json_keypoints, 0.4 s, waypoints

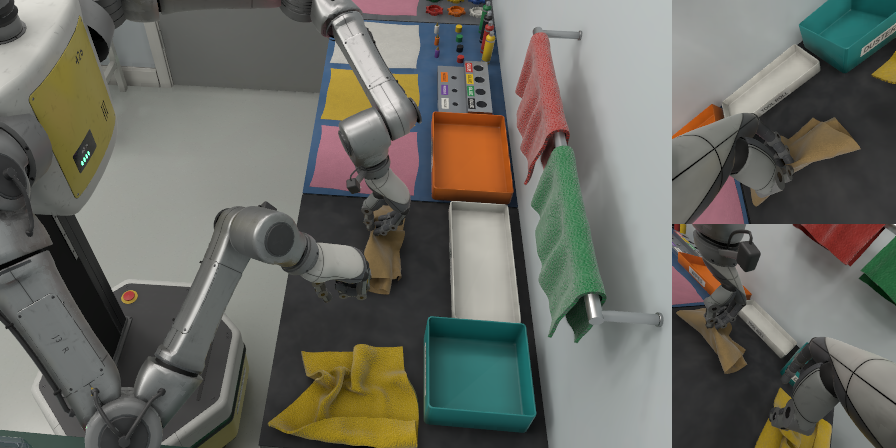R 573 -170 142, 5 1 -100, 97 23 5, 24, tips 14 23 134, 16 78 135, 7 47 81, -11 43 71. L 620 43 68, -36 1 -93, -93 1 36, 0, tips 18 -47 131, 24 -61 134, 6 -61 133, -11 -69 130. Base. Camera 608 -766 1036, -5 64 -77, 100 7 0
{"right": {"points": [567.1, -171.3, 262.0, 551.6, -175.2, 141.1, 594.1, -165.0, 143.2], "thumb": [14.0, 22.9, 133.9], "index": [16.4, 78.3, 135.2], "middle": [7.1, 47.3, 80.8], "ring": [-10.8, 43.3, 71.3]}, "left": {"points": [662.9, 42.3, 179.8, 610.9, 43.1, 71.1, 629.6, 42.8, 64.0], "thumb": [18.3, -47.2, 130.8], "index": [24.4, -61.0, 134.4], "middle": [6.3, -61.0, 133.4], "ring": [-11.0, -68.9, 130.2]}, "base": [0.0, 0.0, 0.000]}

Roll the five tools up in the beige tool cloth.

{"right": {"points": [567.1, -171.5, 262.0, 551.8, -175.3, 141.1, 593.9, -165.1, 143.2], "thumb": [14.2, 22.7, 133.9], "index": [16.3, 78.3, 135.2], "middle": [7.0, 47.2, 80.8], "ring": [-10.8, 43.7, 70.8]}, "left": {"points": [672.8, 42.8, 162.8, 596.1, 43.7, 70.0, 612.5, 43.4, 58.5], "thumb": [18.3, -57.0, 126.5], "index": [23.3, -52.0, 131.0], "middle": [6.3, -58.1, 132.3], "ring": [-11.1, -68.8, 130.2]}, "base": [0.0, -0.1, 0.000]}
